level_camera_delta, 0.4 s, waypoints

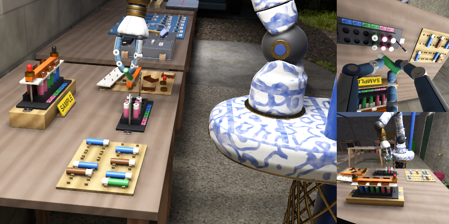R -98 385 1235, -10 96 -26, -39 -28 -88, 22, tips 0 -28 146, 14 5 151, -13 4 150. Base. Camera 557, 2 39 92, 100 -5 0

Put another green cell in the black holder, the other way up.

R503538562445458513485t500499500i485498494m514498495 B500500500
